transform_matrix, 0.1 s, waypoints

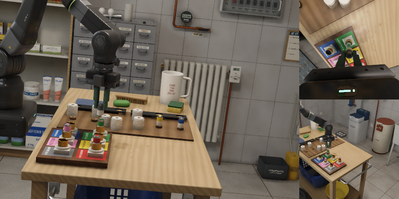R 452 -285 990, 1 0 -100, 93 -36 1, 22. Base. Camera 502 -1957 1447, 7 97 -24, 99 -4 10
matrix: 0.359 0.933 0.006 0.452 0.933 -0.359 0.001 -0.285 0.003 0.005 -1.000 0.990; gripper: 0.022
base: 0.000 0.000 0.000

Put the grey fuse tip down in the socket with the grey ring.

matrix: 0.371 0.929 0.000 0.424 0.928 -0.371 -0.002 -0.331 -0.002 0.001 -1.000 0.990; gripper: 0.000
